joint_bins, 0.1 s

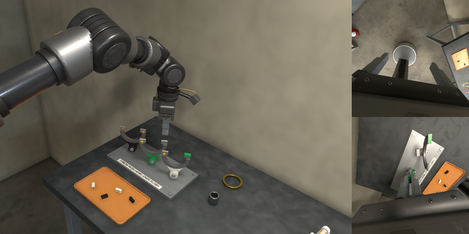R joints -56 133 -2 58 -37 50 24, 500 -711 160, 0 0 -100, -99 12 -1, 8. L joints 151 -8 -129 92 -35 58 -162, 457 -18 389, 0 0 -100, 0 -100 0, 110. Torso joints 762. Camera -307 -616 715, 84 -13 -53, -10 -99 8

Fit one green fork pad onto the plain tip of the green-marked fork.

126 127 129 127 129 127 129 1 128 128 128 128 128 128 128 255 128
